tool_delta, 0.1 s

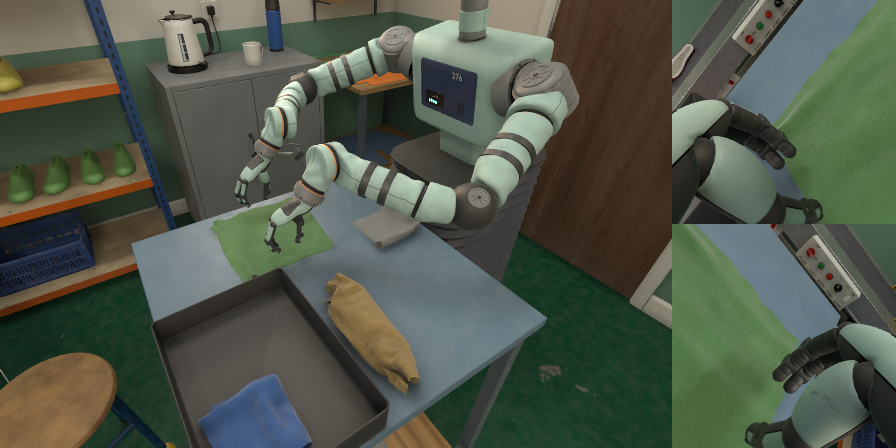R -210 529 806, 0 100 0, -81 0 -59, 37, tips 13 14 104, 18 64 105, 3 64 105. L -112 528 632, 0 100 0, 88 0 47, 37, tips 13 -14 104, 18 -64 105, 3 -64 106. Base. Camera 576, -1 60 80, 100 1 0

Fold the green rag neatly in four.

R499505509500500500499t500500500i500500500m500500500 L500498509500500500499i500500500m500500500 B500500500
